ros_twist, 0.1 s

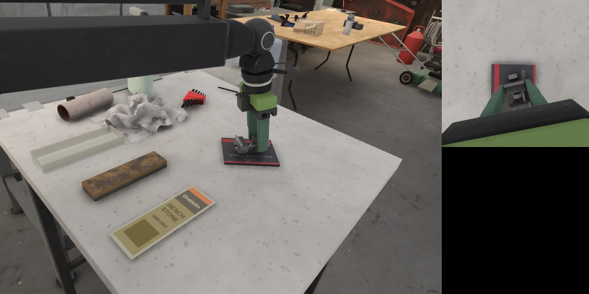R 545 -795 45, 5 -18 -98, -96 -28 1, 47. Camera -84 -641 433, 83 -8 -55, -3 -99 10

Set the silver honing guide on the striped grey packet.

twist: {linear: {x: 0.012, y: -0.005, z: -0.006}, angular: {x: -0.01, y: 0.01, z: 0.10}}
gripper: {position: 0.034}
